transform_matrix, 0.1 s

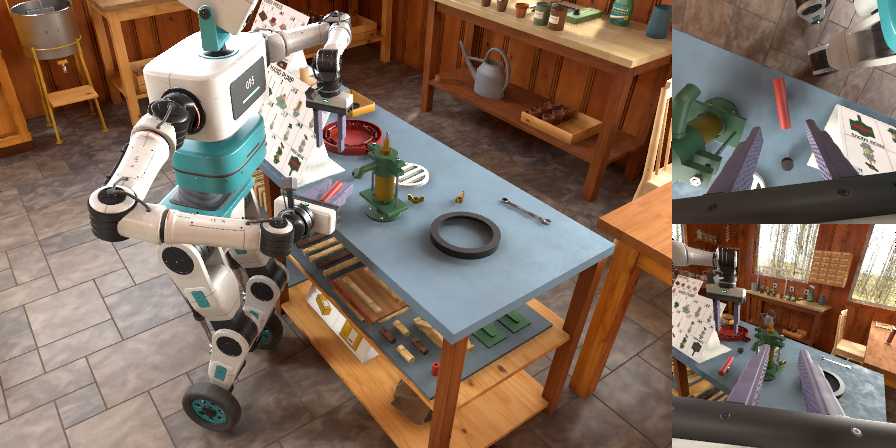R 444 -219 337, 16 98 -14, 99 -16 0, 40. L 289 206 200, 0 0 -100, -99 16 0, 60. Base. Camera 770 -1264 1037, -24 77 -59, 96 30 -1
right matrix: 0.019 0.987 0.159 0.444 0.141 -0.160 0.977 -0.219 0.990 0.004 -0.142 0.337; gripper: 0.040
left matrix: -0.161 -0.987 0.000 0.289 -0.987 0.161 0.005 0.206 -0.005 0.001 -1.000 0.200; gripper: 0.060
base: 0.000 0.000 0.000

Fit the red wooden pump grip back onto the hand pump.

right matrix: 0.019 0.987 0.160 0.444 0.140 -0.161 0.977 -0.219 0.990 0.004 -0.141 0.337
left matrix: -0.161 -0.987 0.005 0.290 -0.987 0.161 0.000 0.200 -0.001 -0.004 -1.000 0.147
